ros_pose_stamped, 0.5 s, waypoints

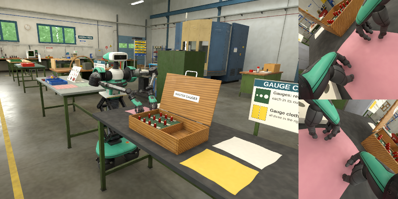R 609 -82 16, -3 0 -100, 92 40 -2, 34, tips 15 26 124, 21 65 125, 4 84 125, -12 62 122, -28 64 109. L 603 75 16, -2 0 -100, -94 35 2, 32, tips 15 -27 125, 21 -63 125, 4 -85 125, -13 -62 122, -28 -71 110. Base. Camera 1952 -1082 573, -74 62 -25, 64 77 3
right_pose: {position: {x: 0.6094, y: -0.0824, z: 0.0161}, orientation: {x: -0.548, y: -0.836, z: 0.007, w: 0.011}}
right_gripper: {position: 0.0336}
right_thumb: {thumb_x: 0.0154, thumb_y: 0.0261, thumb_z: 0.1245}
right_index: {index_x: 0.0208, index_y: 0.0650, index_z: 0.1252}
right_middle: {middle_x: 0.0037, middle_y: 0.0842, middle_z: 0.1253}
right_ring: {ring_x: -0.0123, ring_y: 0.0618, ring_z: 0.1218}
right_little: {little_x: -0.0278, little_y: 0.0645, little_z: 0.1091}
left_pose: {position: {x: 0.6033, y: 0.0753, z: 0.0160}, orientation: {x: 0.571, y: -0.821, z: -0.007, w: 0.009}}
left_gripper: {position: 0.0320}
left_thumb: {thumb_x: 0.0153, thumb_y: -0.0269, thumb_z: 0.1246}
left_index: {index_x: 0.0210, index_y: -0.0632, index_z: 0.1250}
left_middle: {middle_x: 0.0036, middle_y: -0.0845, middle_z: 0.1253}
left_ring: {ring_x: -0.0127, ring_y: -0.0622, ring_z: 0.1217}
left_little: {little_x: -0.0277, little_y: -0.0709, little_z: 0.1096}
base: {forward: 0.0000, left: 0.0000, turn_left: 0.000}

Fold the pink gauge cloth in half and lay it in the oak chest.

right_pose: {position: {x: 0.6083, y: -0.0832, z: 0.0118}, orientation: {x: -0.548, y: -0.836, z: 0.012, w: 0.015}}
right_gripper: {position: 0.0219}
right_thumb: {thumb_x: 0.0145, thumb_y: 0.0337, thumb_z: 0.1245}
right_index: {index_x: 0.0208, index_y: 0.0562, index_z: 0.1252}
right_middle: {middle_x: 0.0039, middle_y: 0.0834, middle_z: 0.1259}
right_ring: {ring_x: -0.0124, ring_y: 0.0510, ring_z: 0.1219}
right_little: {little_x: -0.0277, little_y: 0.0546, little_z: 0.1092}
left_pose: {position: {x: 0.6023, y: 0.0759, z: 0.0113}, orientation: {x: 0.571, y: -0.821, z: -0.011, w: 0.014}}
left_gripper: {position: 0.0207}
left_thumb: {thumb_x: 0.0155, thumb_y: -0.0345, thumb_z: 0.1246}
left_index: {index_x: 0.0210, index_y: -0.0554, index_z: 0.1251}
left_middle: {middle_x: 0.0037, middle_y: -0.0837, middle_z: 0.1259}
left_ring: {ring_x: -0.0127, ring_y: -0.0525, ring_z: 0.1218}
left_little: {little_x: -0.0278, little_y: -0.0602, little_z: 0.1096}
base: {forward: 0.0000, left: 0.0003, turn_left: 0.000}
